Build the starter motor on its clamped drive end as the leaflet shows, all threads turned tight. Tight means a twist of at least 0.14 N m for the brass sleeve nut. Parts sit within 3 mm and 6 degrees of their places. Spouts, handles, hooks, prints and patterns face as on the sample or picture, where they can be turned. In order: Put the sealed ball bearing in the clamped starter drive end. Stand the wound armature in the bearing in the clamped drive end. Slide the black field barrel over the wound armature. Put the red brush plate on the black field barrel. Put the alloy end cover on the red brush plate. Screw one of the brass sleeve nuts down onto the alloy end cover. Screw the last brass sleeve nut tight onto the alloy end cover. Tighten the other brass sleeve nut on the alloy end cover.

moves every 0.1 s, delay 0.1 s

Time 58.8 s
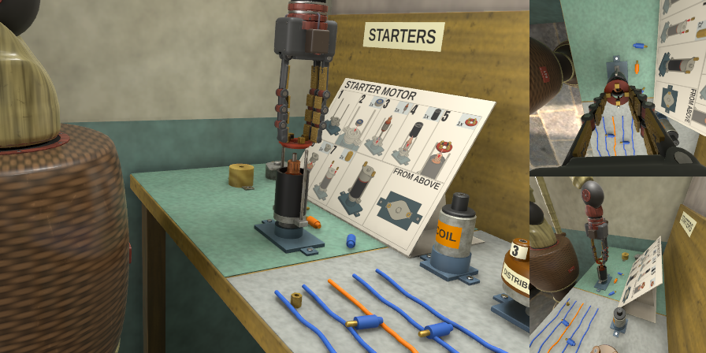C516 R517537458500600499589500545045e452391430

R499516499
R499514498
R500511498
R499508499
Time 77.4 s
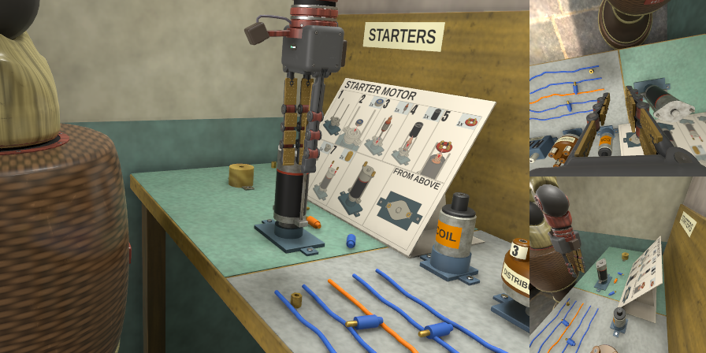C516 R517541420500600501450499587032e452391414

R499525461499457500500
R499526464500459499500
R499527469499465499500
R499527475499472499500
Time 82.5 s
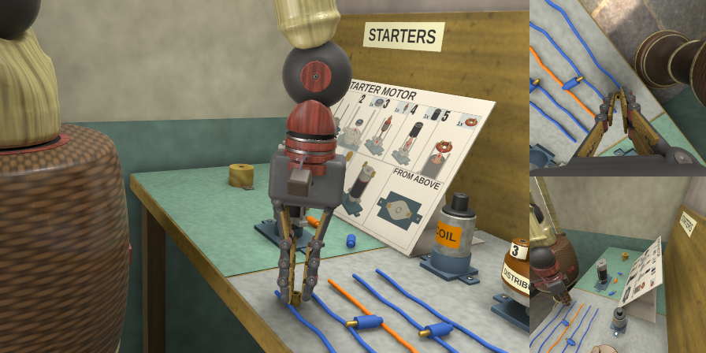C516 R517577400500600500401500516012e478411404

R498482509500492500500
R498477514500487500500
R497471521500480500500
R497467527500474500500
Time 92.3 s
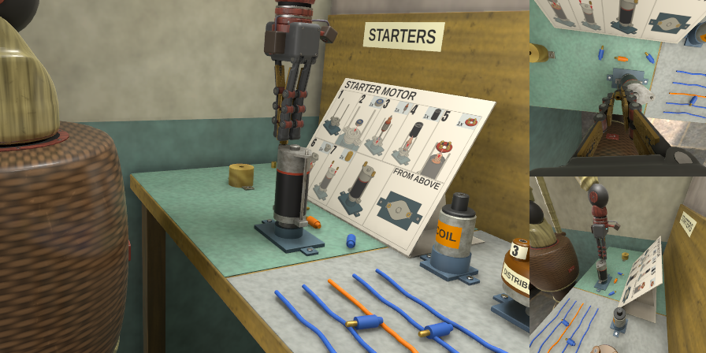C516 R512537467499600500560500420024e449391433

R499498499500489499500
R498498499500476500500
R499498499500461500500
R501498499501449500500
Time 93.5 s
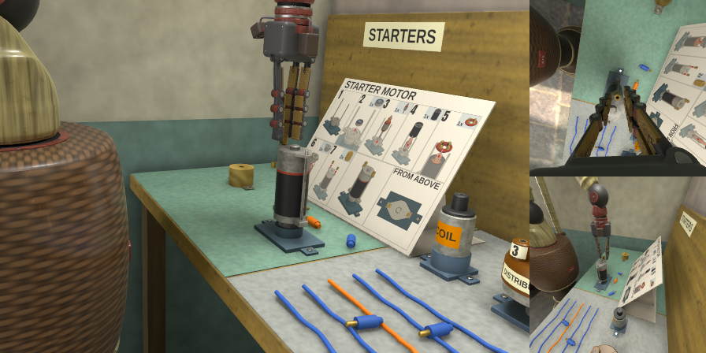C516 R512536468500600499552500585025e449391433

R499498499501442500500
R499498499501442500500
R499498499500442500500
R499499499500441500500
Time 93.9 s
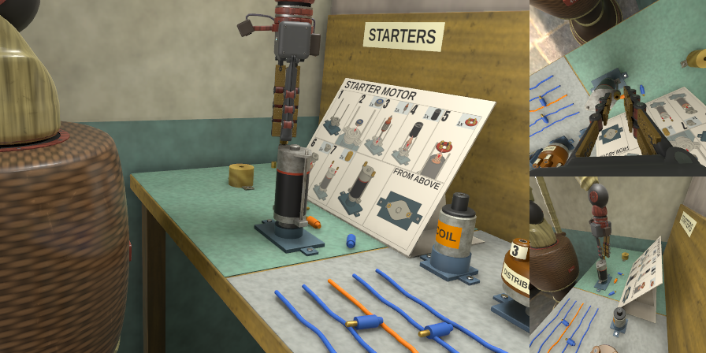C516 R512536468500600500473500596025e448391433

R499499499500441500500
R499498499501442501500
R499498499501442501500
R499498498500442500500
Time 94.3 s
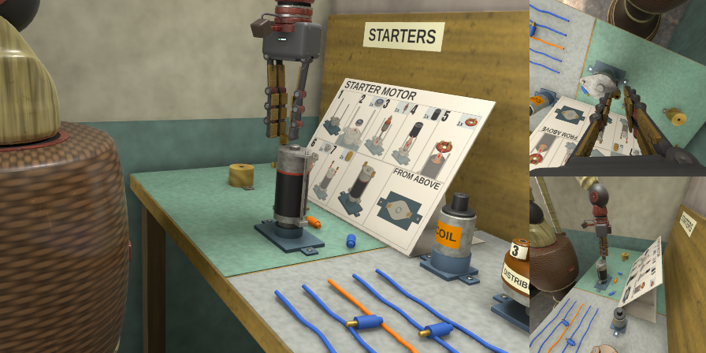C516 R512536468499600500411499546025e448391433

R499498498500441500500
R499498499500441500500
R499499499501442501500
R499498498501442500500
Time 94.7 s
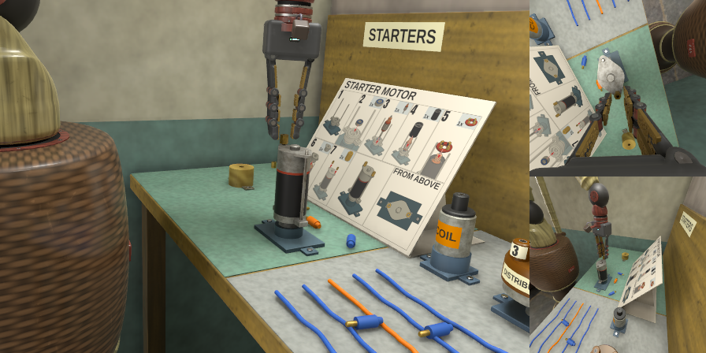C516 R512536468499600500410499456025e448391433

R500498498501442500500
R500498498500441500500
R499499498500442500500
R500498498500444500500
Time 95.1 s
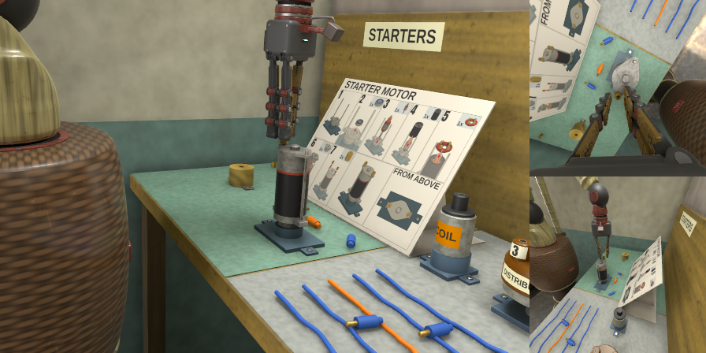C516 R512536468500600500471500404025e448391433

R500498498501453500500
R500498498500465501482
R499499498500481500500
R500499499500492500500
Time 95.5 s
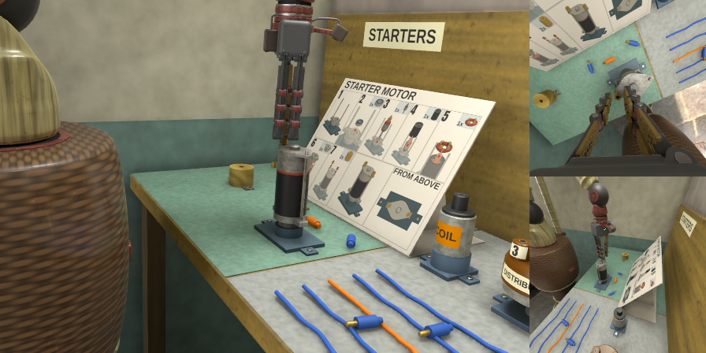C516 R512536467500600499512499401025e448391433

hold
hold
hold
R499498499500502500500
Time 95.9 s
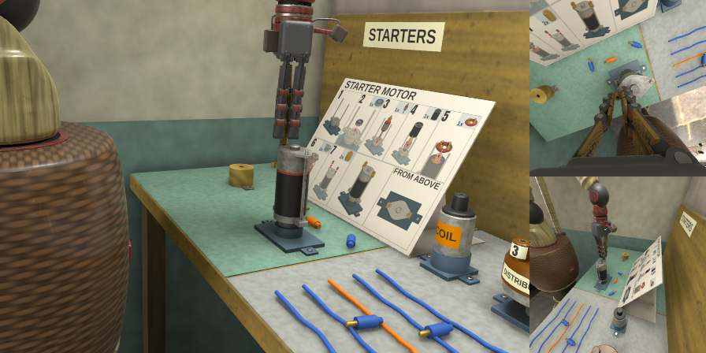C516 R512536467500600499514499401013e448391433

R499498499500512500500
R500498499500524500500
R500498498500539499500
R500498498500551499500
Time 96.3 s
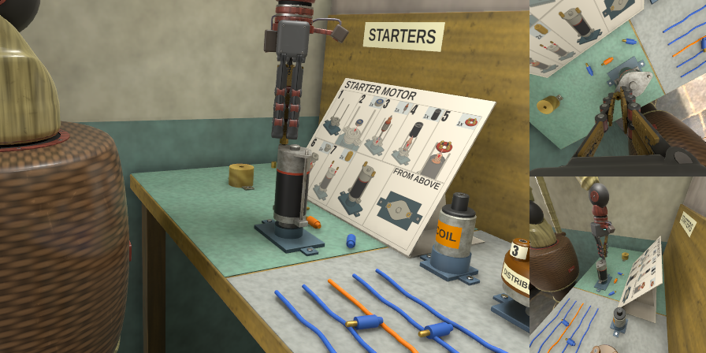C516 R512536468500600499473499404011e448391433

R500498498500557499500
R500498498500558500500
R499498498500558500500
R499498498499559500500
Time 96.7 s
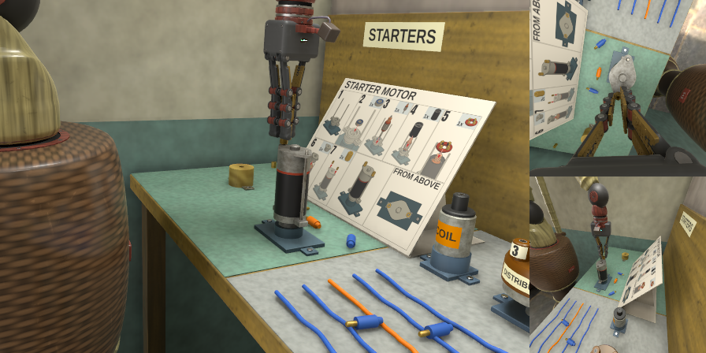C516 R512536467500600500411500454011e448391433

R499498498499559500500
R499498498499558499500
R499498498499558499500
R499498498500558500500
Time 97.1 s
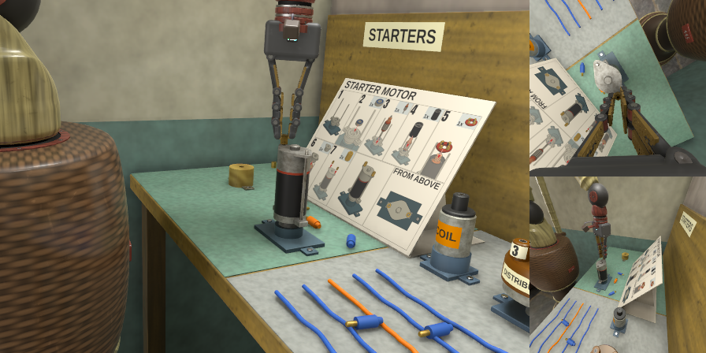C516 R512536467500600500406500534011e448391433

R499498498500559500500
R498498498500559500500
R498498498500558500500
R498498498499558500500
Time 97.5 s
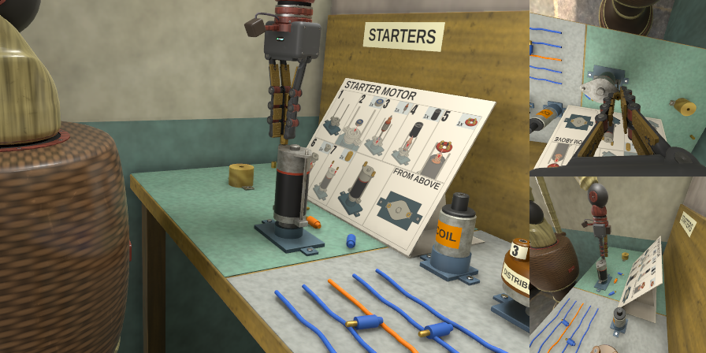C516 R512536467500600501461500592011e448391432

R498498499499558500500
R498498499499559500500
R498498499500559499500
R499498499500558499500
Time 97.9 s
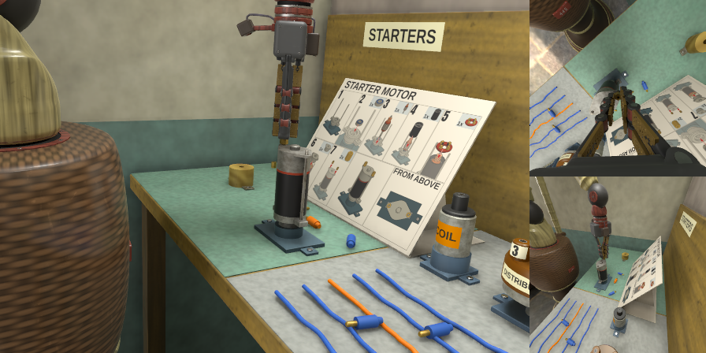C516 R512536467501600500541500591011e447391432

R499498499500558500500
R499498499500559500500
R499498499499559500500
R499498499499558500500
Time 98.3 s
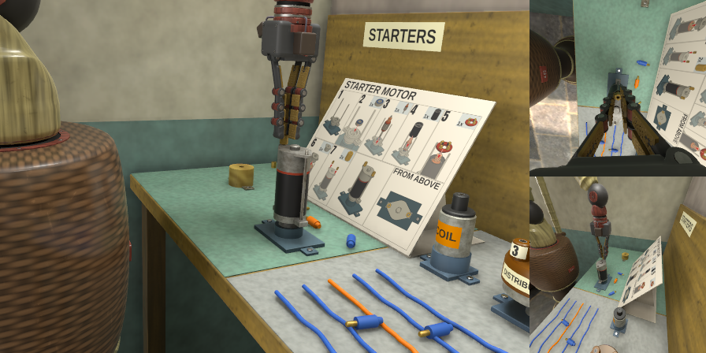C516 R512536467500600500591500541011e448391433

R499498499500558500500
R499498499500558499500
R499498499499559499500
R500498499499557499500
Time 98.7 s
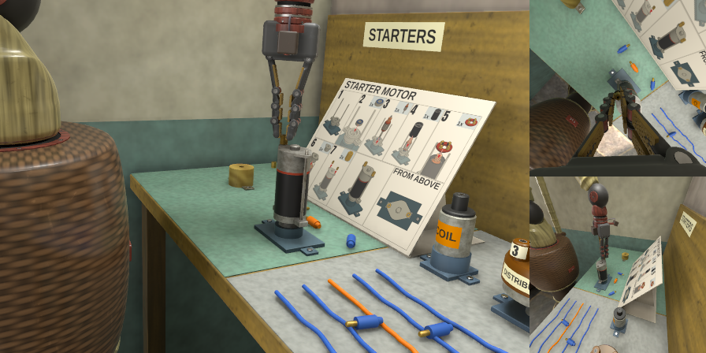C516 R512536467500600499588500452011e448392433

R500498499500547500500
R500498499500534500500
R499498499500519499500
hold
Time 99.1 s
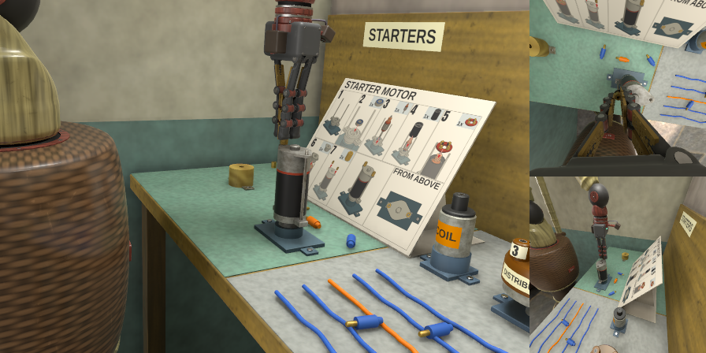C516 R512536468500600500560500420011e448392433

hold
R499498499500500500500
R499498499500500500514
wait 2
R499498499500501500500
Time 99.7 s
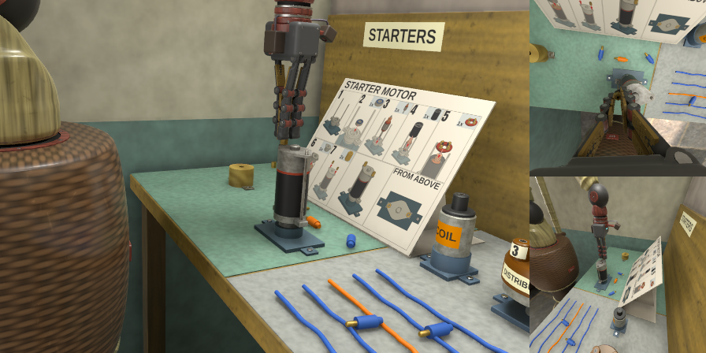C516 R512536468500600500560500420015e448392433

hold
R500499498500500500500
R500499498500498500500
R500499498500488500500
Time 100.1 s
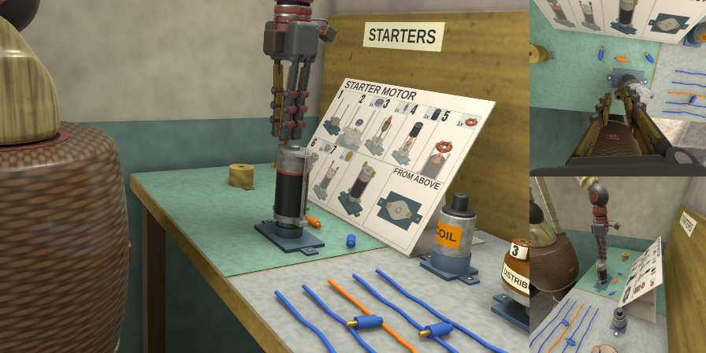C516 R512536468500600499560500420025e448392433

R500498499500476500500
R499498499500461500500
R499498499501449500500
R499499498501443501500
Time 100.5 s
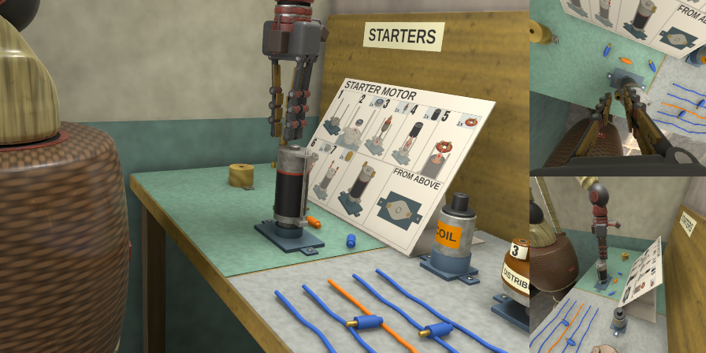C516 R512536468500600499587499450025e447392433

R499499498500442501500
R499499498500442500500
R499498499501442500500
R499498498501441501500
